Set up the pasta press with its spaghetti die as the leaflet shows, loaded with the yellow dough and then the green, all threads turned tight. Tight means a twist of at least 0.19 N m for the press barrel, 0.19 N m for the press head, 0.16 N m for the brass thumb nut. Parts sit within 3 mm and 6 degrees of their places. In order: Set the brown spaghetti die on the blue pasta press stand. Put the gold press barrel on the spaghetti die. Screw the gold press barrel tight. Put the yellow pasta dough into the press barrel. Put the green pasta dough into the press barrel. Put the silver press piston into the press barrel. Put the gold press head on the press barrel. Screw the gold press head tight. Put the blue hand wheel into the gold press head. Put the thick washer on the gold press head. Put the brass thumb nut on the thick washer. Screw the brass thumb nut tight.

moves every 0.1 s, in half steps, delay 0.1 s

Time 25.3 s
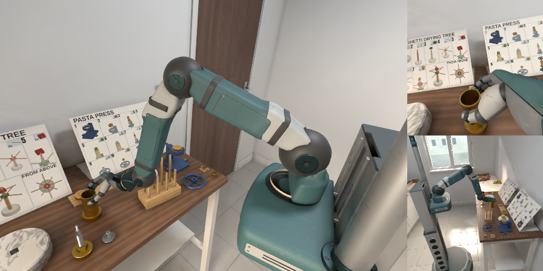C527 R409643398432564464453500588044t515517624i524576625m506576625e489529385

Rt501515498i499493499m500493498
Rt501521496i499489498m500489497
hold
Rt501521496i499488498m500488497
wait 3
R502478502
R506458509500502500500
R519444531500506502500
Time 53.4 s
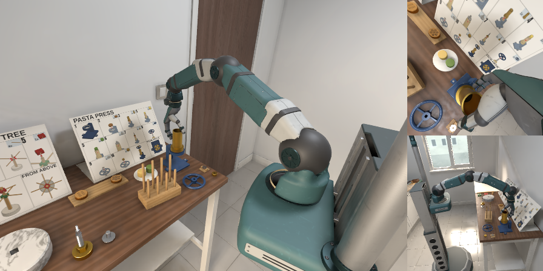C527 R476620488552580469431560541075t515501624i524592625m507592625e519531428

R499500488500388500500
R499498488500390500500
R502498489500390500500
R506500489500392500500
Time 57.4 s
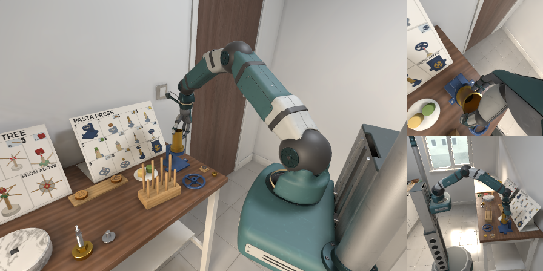C527 R477620488461580455551560561058t514509624i524581625m507584625e526520426

R510500490498608498500
R508502488498608498500t506520499i498494500
R503502487498608498500t509520499m498489499
R499502488498608498500t513520499
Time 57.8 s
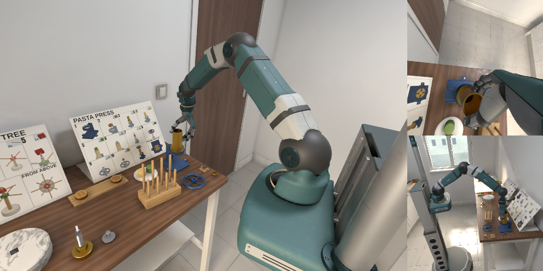C527 R478620487440580495579560507057t506509624i525580625m508583625e527514422

R496502491498606500500t517520499i498493499
R495502497500600500500t520519499i498492499m499493499
R497504505498564500500t513516499i499492499
R500504510498528500500
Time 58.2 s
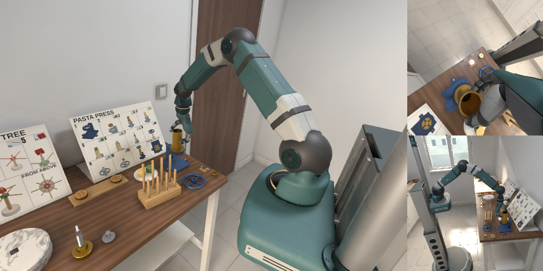C527 R477620485451580535565561455052t504513623i524580625m506579625e525511418

R503504512
hold
Rt511511501i499495500
Rt504504501i500498500m500499500
Rt500499500i500501500m500501500
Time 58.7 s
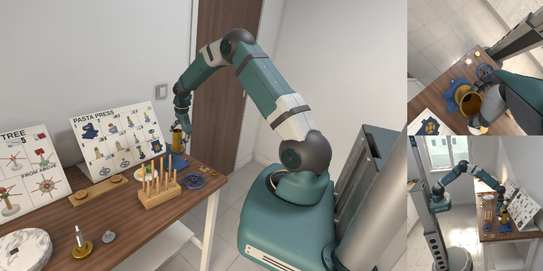C527 R477620486453580537563560451051t501513623i525580625m505579625e525512418

Rt501497500i500503500m500504500
R500504508500500500500t502495500i500505500m501505500
Rt510489502i499512500m501512501
Rt514490502i499509500m501512501
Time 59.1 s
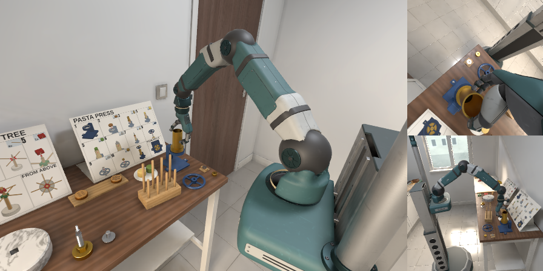C527 R477620487453580537562560450059t499509622i525583625m505583624e525512419

Rt513494501m501507500
Rt507500501m501501500
Rm500498500
R500496500
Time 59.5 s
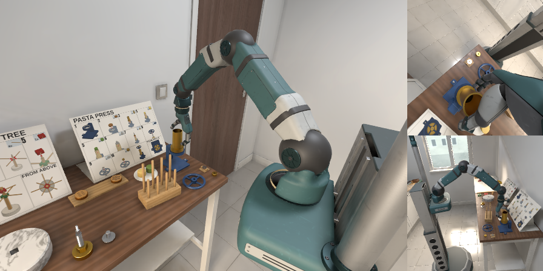C527 R477621487453580537563560450077t514500624i524592625m506593625e525512419

R501480496502496502500t501501500
R500466492503488503500
R497472478507470505500
R492490465514452507500
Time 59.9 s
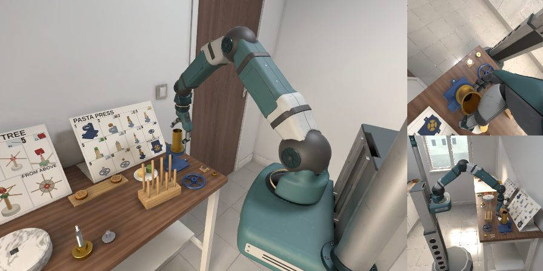C527 R477617486451579537564561453075t515502625i524592625m506592625e526510417

R491504459516442507500
R491510457518440506500
R487514460517442504500
R486516462519442504500
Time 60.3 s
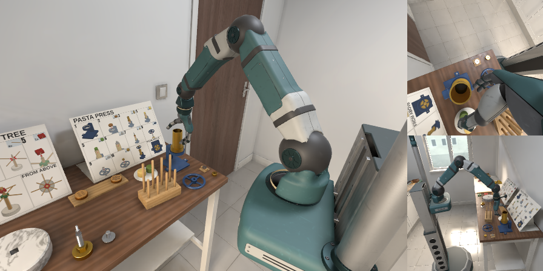C527 R475616478436573523572568487075t515502625i524592625m506592625e528503411

R482518463519442502500
R480518463520444500500
R476520466520442500500
R473520469520442498500
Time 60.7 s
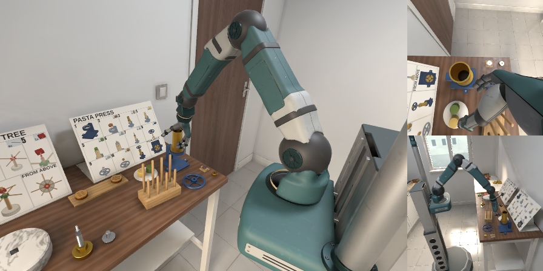C527 R471620469429570504568568527075t515502625i524592625m506592625e528501408

R469524472520444496500
R468526474521444495500
R467530479523444495500
R466532485523444495500
